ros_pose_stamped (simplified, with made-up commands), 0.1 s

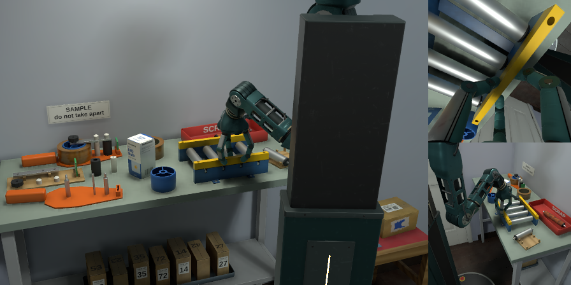R 272 233 71, 0 1 -100, -93 -36 -1, 37, tips 0 -8 152, 31 18 152, -31 18 153. Base. Camera -1199 275 743, 92 1 -39, 2 -100 1
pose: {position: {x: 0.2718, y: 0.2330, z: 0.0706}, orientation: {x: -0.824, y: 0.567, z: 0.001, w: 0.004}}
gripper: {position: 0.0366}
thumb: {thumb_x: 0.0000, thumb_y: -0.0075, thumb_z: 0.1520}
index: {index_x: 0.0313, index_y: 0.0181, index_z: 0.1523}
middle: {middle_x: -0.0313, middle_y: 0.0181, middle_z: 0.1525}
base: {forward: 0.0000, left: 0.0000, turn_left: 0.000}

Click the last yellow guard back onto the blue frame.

pose: {position: {x: 0.2717, y: 0.2329, z: 0.0665}, orientation: {x: -0.825, y: 0.566, z: 0.002, w: 0.003}}
gripper: {position: 0.0219}
thumb: {thumb_x: 0.0000, thumb_y: 0.0138, thumb_z: 0.1384}
index: {index_x: 0.0216, index_y: 0.0122, index_z: 0.1490}
middle: {middle_x: -0.0230, middle_y: 0.0135, middle_z: 0.1500}
